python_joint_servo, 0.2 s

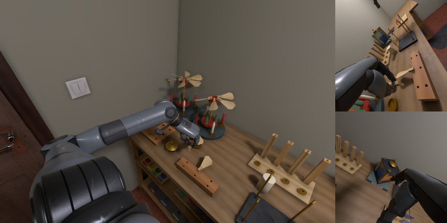R joints 63 93 -48 109 -98 67 -142, 550 -256 1149, 0 0 -100, 100 0 0, 96, tips 17 -13 122, 29 106 123, 6 107 125, -18 107 121. L joints -18 61 15 119 89 -61 -51, 464 386 950, 22 1 -98, -54 83 -11, 0, tips 16 -36 123, 24 -56 125, 6 -44 68, -13 -40 60. Torso joints 703. Base. Head 54 36. Camera 102 71 1473, 48 65 -59, 81 -59 0
right.servo_j([1.097, 1.615, -0.833, 1.911, -1.712, 1.178, -2.485])
right.gripper.move(0.096)
right.move_thumb(0.017, -0.013, 0.122)
right.move_index(0.029, 0.106, 0.123)
right.move_middle(0.006, 0.107, 0.125)
right.move_ring(-0.018, 0.107, 0.121)
left.servo_j([-0.321, 1.068, 0.265, 2.078, 1.555, -1.068, -0.890])
left.gripper.move(0.000)
left.move_thumb(0.016, -0.036, 0.123)
left.move_index(0.024, -0.056, 0.125)
left.move_middle(0.006, -0.044, 0.068)
left.move_ring(-0.013, -0.040, 0.060)
torso.move(0.703)
base.move(0.000, 0.000, 0.000)
head.move(0.941, 0.628)

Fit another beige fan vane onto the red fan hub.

left.servo_j([-0.294, 1.116, 0.346, 2.105, 1.563, -1.107, -0.768])
left.move_thumb(0.018, -0.046, 0.120)
left.move_index(0.023, -0.047, 0.122)
left.move_middle(0.006, -0.044, 0.066)
left.move_ring(-0.013, -0.040, 0.058)
head.move(0.940, 0.629)
